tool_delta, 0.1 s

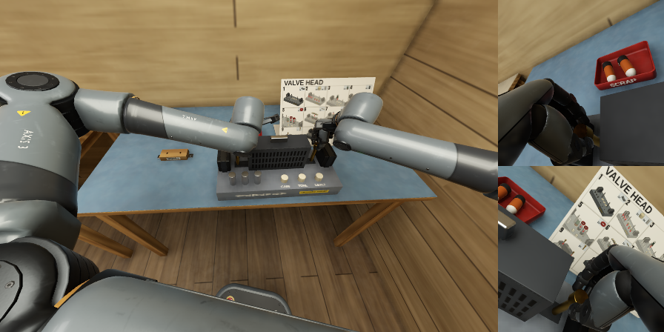R 253 410 465, 1 100 0, 0 0 100, 16, tips 16 31 123, 25 63 124, 6 64 124, -13 40 60. L -42 411 449, 0 100 1, 53 1 -85, 16, tips 17 -31 123, 25 -63 124, 6 -64 124, -13 -40 62. Camera 1359, 0 75 66, 100 0 0

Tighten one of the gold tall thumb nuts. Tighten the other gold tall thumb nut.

R500499500499500556485t502515495i499491497m500491497r500500498 L499498500500500551485t504473489i499513495m500512494r500500497
